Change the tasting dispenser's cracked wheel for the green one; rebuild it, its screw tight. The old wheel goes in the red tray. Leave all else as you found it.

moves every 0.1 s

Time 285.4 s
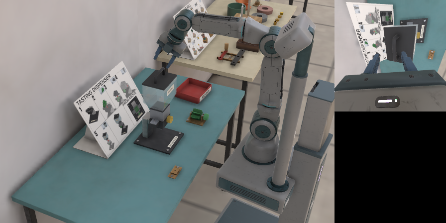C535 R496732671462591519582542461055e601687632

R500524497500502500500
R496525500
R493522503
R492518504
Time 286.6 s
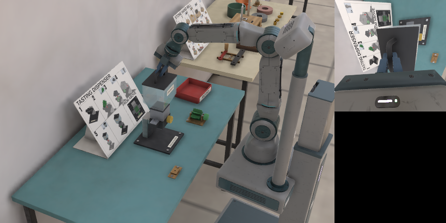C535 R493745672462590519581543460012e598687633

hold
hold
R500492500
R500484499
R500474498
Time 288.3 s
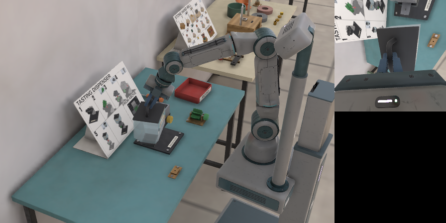C535 R481763631458590509588543479012e592688631

R488551496500498500500
R492545498500498500500
R496538500
R498530501
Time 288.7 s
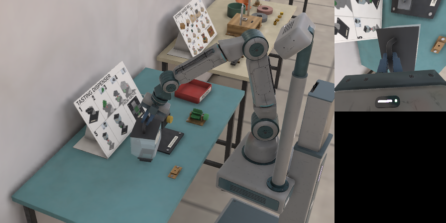C535 R478782629457590508588543482012e582689632

R499523501
R500516500
R501511500
R501505501
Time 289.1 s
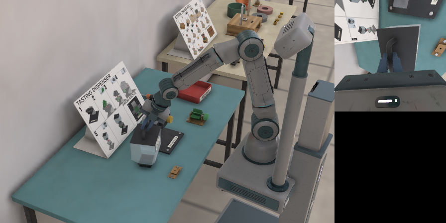C535 R478788629457590508588543482012e578691632

hold
hold
hold
R500502500500500500540
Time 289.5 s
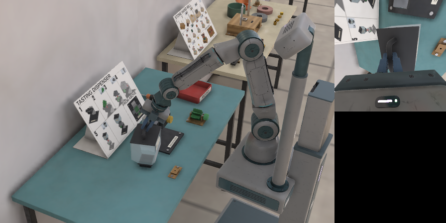C535 R478788629457590508588543482017e578691632

R500502500500500500540
R500500500500500500523
hold
hold
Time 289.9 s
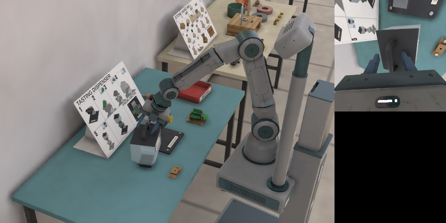C535 R478788629457590508588543482055e578691632

hold
R503493500
R507485499
R513475498
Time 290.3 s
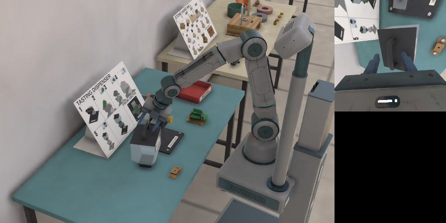C535 R480784629457590508588543481055e581690632

R516468501500501500494
R515469514498506500500
R512476530495513501500
R507486546492519502500
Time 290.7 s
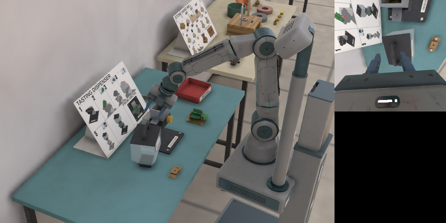C535 R486772638457590509584543468049e592688631

R504494556491523503500
R502498561491524503500
R502501562491524503500
R502503562491524503500
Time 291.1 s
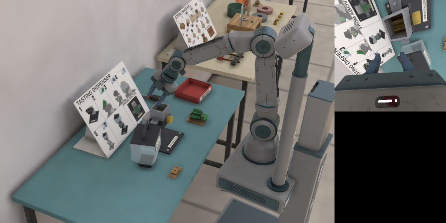C535 R487772664457589512564540435049e592688634

R503506562491525503500
R503510562491524503500
R504513561491524503500
R504516560491523503500
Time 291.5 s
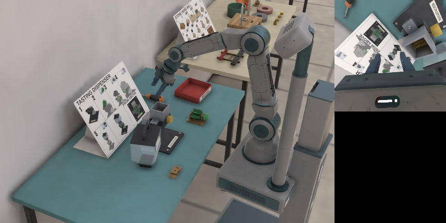C535 R489777690458589515534531411049e586689641

R505518559492523503500
R506521558492523503500
R507524556492522503500
R508527554492521503500
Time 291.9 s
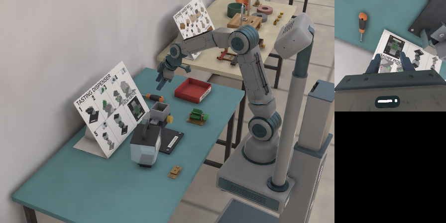C535 R492786715460590518501520402049e576694651

R510530553492521503500
R511533551492521503500
R511535549493520503500
R511536547493520503500
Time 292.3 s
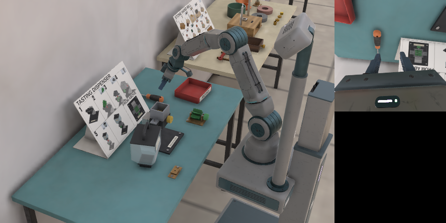C535 R496801736462590520470508405049e568701665

R511538544493518503500
R506538536495514502500
R500535527497510501500
R496526516499506501500
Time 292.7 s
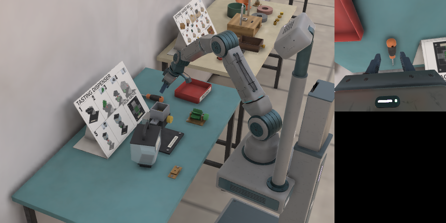C535 R498817751463591521452501412049e562712678

R496518508
R498509503500500500500
hold
R500499500
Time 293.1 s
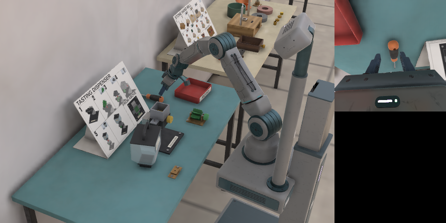C535 R497820752463591521451500413049e560715681

hold
hold
R500500500
R498502499
R495507499
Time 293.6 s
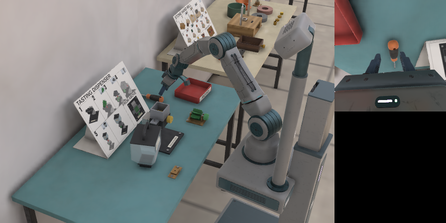C535 R497820752463591521451500413049e560715681

R491512499
R489517499500499500500
R488520501
R489521503
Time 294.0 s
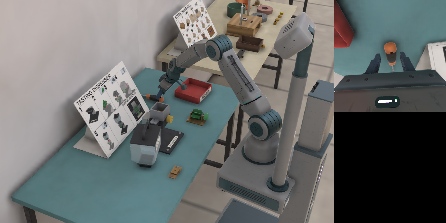C535 R493827752463591520452500412049e556720684

R491519503
R494515503
R497509502
R499503502
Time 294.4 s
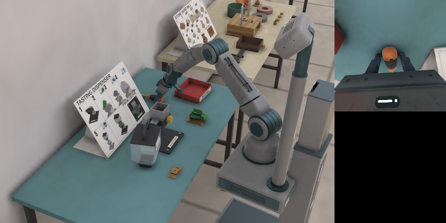C535 R490834753463591520452500412049e553725687

hold
R500500500
R500500500500500500460
R500500500500500500460
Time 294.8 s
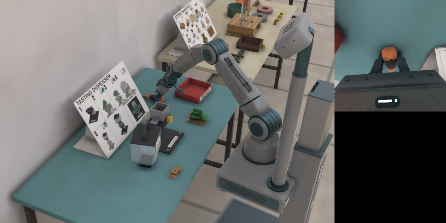C535 R490834753463591520452500412033e553725687

R500500500500500500467
R500500500
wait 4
R500492500500500500507e498496495
R501483499499501500500e500492491
R502471495495504501500e504486488
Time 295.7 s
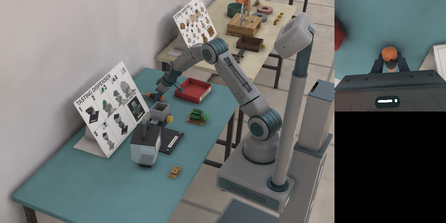C535 R490831753463591520452500412033e553724685

R506464491490509502500
R509464484484515503500
R512469479478520504500
R513472479475522504500
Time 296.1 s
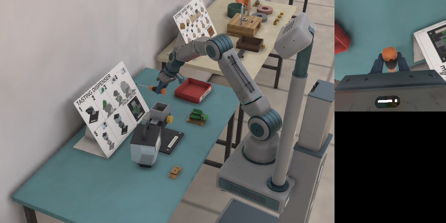C535 R493816747462592508435479427033e557716680

R512472480474523504500
R510473480474523504500
R508475481473522503500
R507476483473521503500
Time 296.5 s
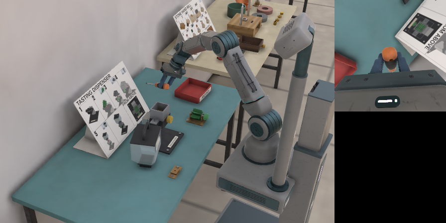C535 R498805738457589487417455467033e563711678

R506477484472521502500
R505478484472521502500
R504479486472520502500
R504481485471519501500
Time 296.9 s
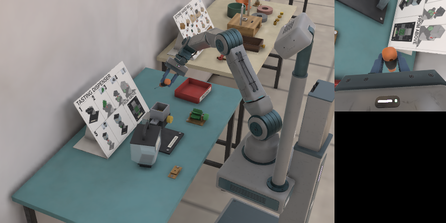C535 R500795731447578467415449515033e567710680

R505482485470518501500
R506484484470517501500
R508485483470516501500
R509487482470514500500
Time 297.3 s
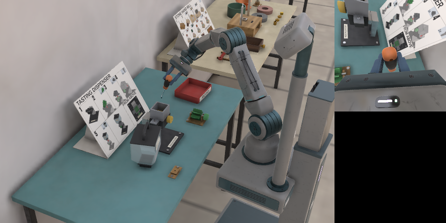C535 R503788724435559452426465557033e571709682

R510488481470513500500
R510491483473511501500
R510496486477508501500
R507507489484506500500e499504505
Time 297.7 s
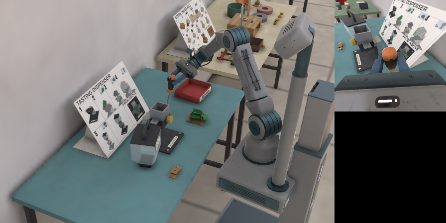C535 R507784716426538444438492578033e575709683

R504517494490504500500
R504521498
R507521505499500499500
R514516510502500496500
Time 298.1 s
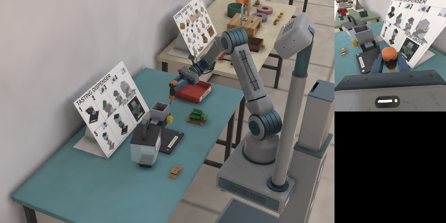C535 R509792715424533444441500580033e573712687

R519511514505500493500
R517508513510500487500
R510507508514500483500
R504504503515500481500
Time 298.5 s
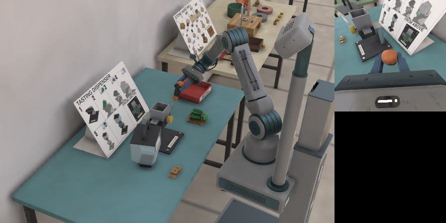C535 R516796720431552449440500580033e573710684

R503503501515500479500
R502503501516500477500
R502503500518500475507
R502502500518500476500
